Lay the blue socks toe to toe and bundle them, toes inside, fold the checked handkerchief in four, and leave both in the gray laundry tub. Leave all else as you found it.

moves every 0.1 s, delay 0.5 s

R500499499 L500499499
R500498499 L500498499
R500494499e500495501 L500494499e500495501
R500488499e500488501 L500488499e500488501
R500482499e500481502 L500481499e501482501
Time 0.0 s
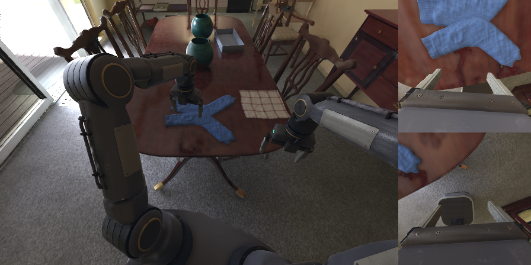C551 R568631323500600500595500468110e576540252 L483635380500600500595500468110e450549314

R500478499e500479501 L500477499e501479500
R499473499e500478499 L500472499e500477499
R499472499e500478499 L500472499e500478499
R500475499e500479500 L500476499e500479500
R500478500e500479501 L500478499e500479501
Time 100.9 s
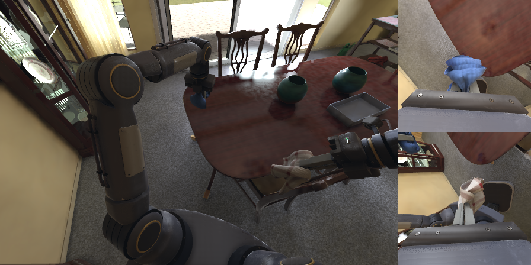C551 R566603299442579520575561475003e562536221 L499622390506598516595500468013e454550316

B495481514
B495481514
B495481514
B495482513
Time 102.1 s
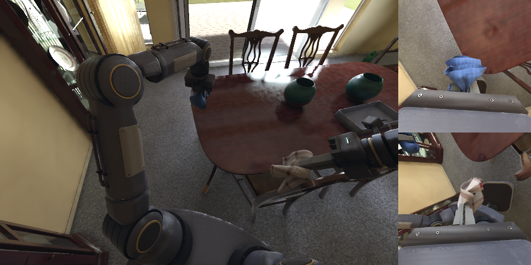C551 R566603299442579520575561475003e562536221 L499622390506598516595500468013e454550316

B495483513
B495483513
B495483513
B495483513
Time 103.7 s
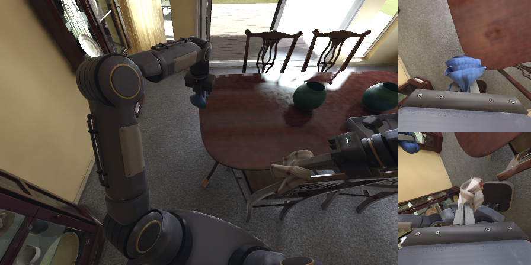C551 R565603299442579520575561475003e562536221 L499622390506598516595500468013e454550315

B496486510
B496486510
B496487510
B496487510
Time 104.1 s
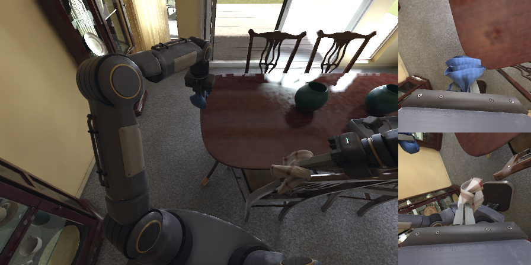C551 R566603299442579520575561475003e563536221 L499622390506598516595500468013e455550315

B496487510
B496487510
B497488509
B497488508
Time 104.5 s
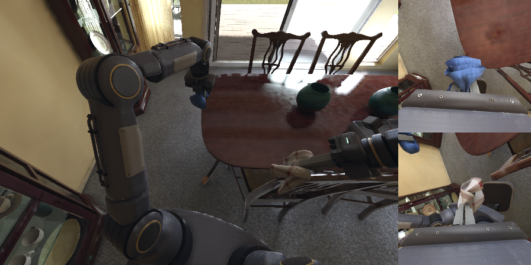C551 R566603299442579520575561475003e563536221 L499622390506598516595500468013e454550315

B497488508
B497488509
B497489509
B497490508
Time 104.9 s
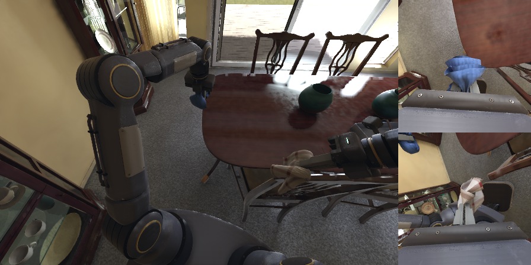C551 R565603299442579520575561475003e563536221 L499622390506598516595500468013e454550315

B497490507
B497490507
B497490507
B497490507
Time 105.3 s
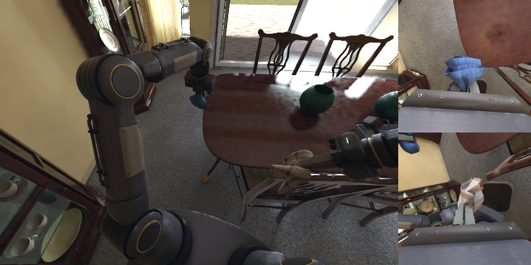C551 R566603299442579520575561475003e563536221 L499622390506598516595500468013e455550315

B497491507
B497491507
B498492506
B498492506
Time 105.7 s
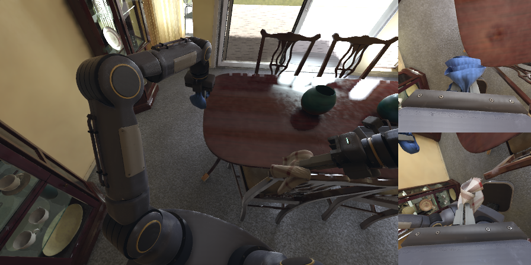C551 R566603299442579520575561475003e563536221 L499622390506598516595500468013e455550315

B498493505
B498493505
B498493505
B498494505
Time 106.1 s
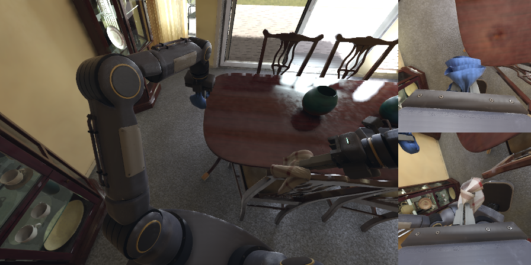C551 R566603299442579520575561475003e563536221 L499622390506598516595500468013e455550315

B498494504
B498495504
B499495504
B499495504
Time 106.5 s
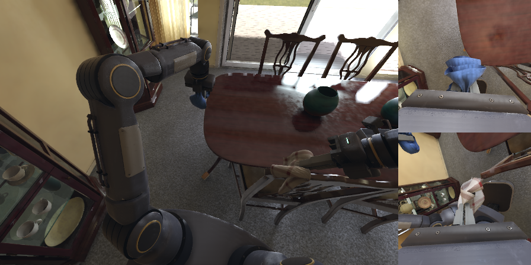C551 R566603299442579520575561475003e563536221 L499622390506598516595500468013e455550315

B499495503
B498496503
B499497502
B499497502
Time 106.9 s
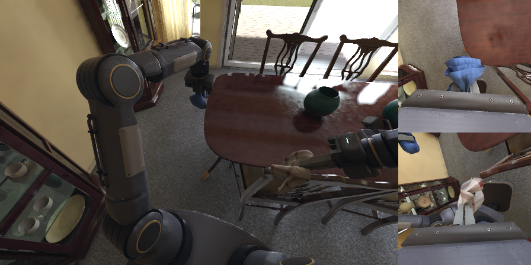C551 R565603299442579520575561475003e563536221 L499622390506598516595500468013e455550315

B499497502
hold
B500498502
hold
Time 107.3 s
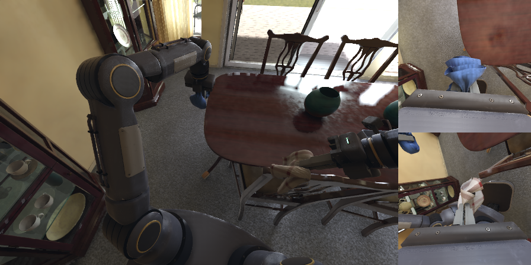C551 R565603299442579520575561475003e563536221 L499622390506598516595500468013e455550315

hold
hold
hold
hold
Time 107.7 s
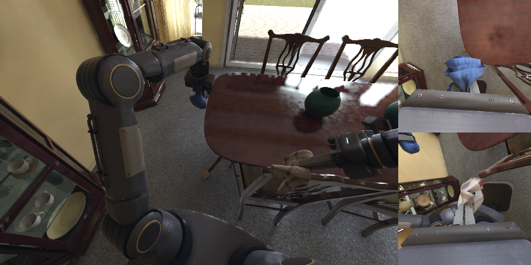C551 R565603299442579520575561475003e563536221 L499622390506598516595500468013e455550315

hold
hold
hold
hold
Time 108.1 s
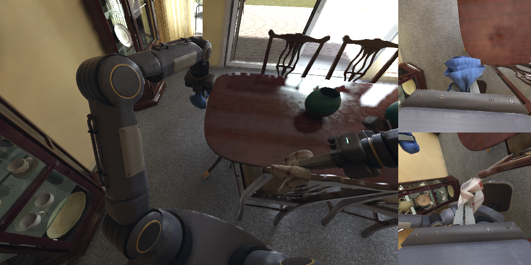C551 R566603299442579520575561475003e563536221 L499622390506598516595500468013e455550315

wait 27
B500498500
B500496501
B501495501
B501494501
B501492501
B501491502
B501490502
B501490502
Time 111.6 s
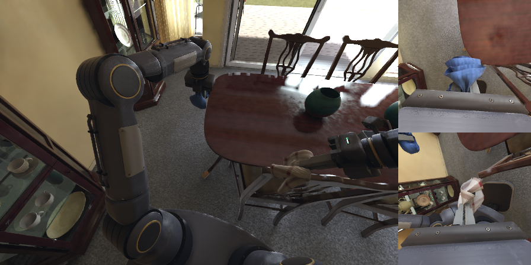C551 R566603299442579520575561475003e563536221 L499622390506598516595500468013e455550315

B501489502
B501489502
B501489502
B502490502
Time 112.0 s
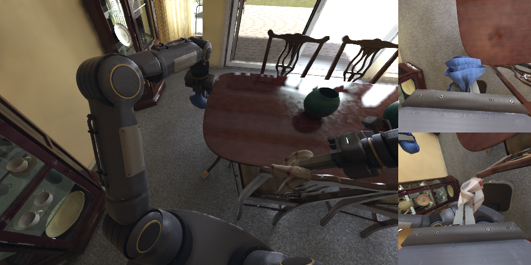C551 R566603299442579520575561475003e563536221 L499622390506598516595500468013e455550315

B502490502
B501491502
B500492502
B501493501
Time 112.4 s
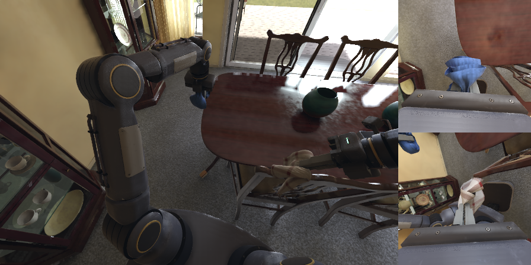C551 R566603299442579520575561475003e563536221 L499622390506598516595500468013e455550315

B501494501
B501496501
B500498501
B500499500
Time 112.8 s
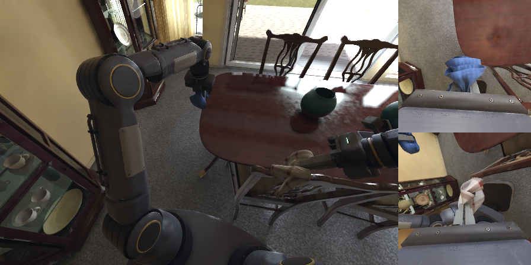C551 R565604299442579520575561475003e563536221 L499622390506599516595500468013e455550315

B500497500
B501493501
B502487502
B502482503
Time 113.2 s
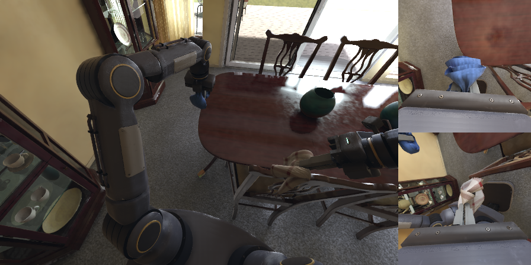C551 R565604299442579520575561475003e563536221 L499622390506599516595500468013e455550315

B502477505
B503473506
B504467506
B505463506
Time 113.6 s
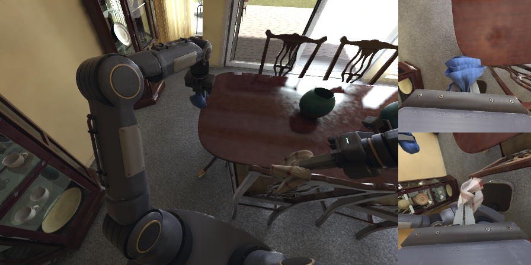C551 R566603299442579520575561475003e564536221 L499622390506598516595500468013e455550315

B505458508
B506454509
B506450510
B507447510
